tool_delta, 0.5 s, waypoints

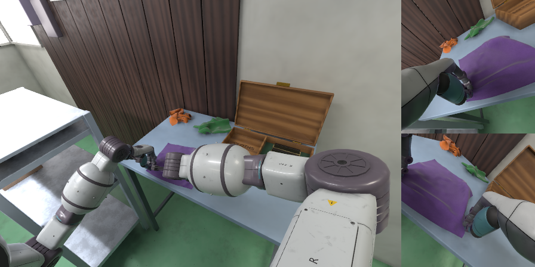R -80 683 535, 6 100 -2, 37 0 93, 0, tips 20 53 152, 30 62 154, 5 59 153. L -306 684 636, 1 100 1, -33 1 -94, 0, tips 24 -53 151, 32 -70 155, 6 -63 152. Base. Camera 1554, -5 61 79, 100 8 0

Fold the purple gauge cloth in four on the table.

R503499489501502491533t502477501i500523500m501527501 L501500504499500501500t502472487i496522490m501506497 B500500500
